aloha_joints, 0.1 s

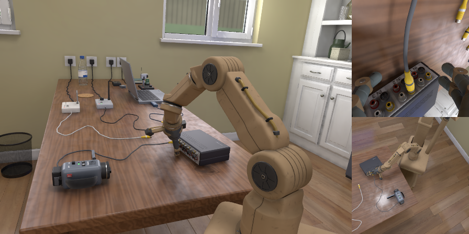R joints 31 41 89 -64 33 54, 417 -314 39, 23 -59 -77, 60 -53 59, 76, tips 0 -45 122, 10 46 123, -10 44 122. Torso joints 249. Camera 63 483 402, 38 -88 -30, -91 -41 6
[0.536, 0.717, 1.556, -1.122, 0.569, 0.935, 0.71, 0.000, -0.045, 0.122, 0.010, 0.046, 0.123, -0.010, 0.044, 0.122, 0.249]

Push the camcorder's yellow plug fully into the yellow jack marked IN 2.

[0.536, 0.719, 1.556, -1.122, 0.569, 0.936, 1.00, 0.000, -0.063, 0.123, 0.010, 0.059, 0.124, -0.010, 0.062, 0.124, 0.249]
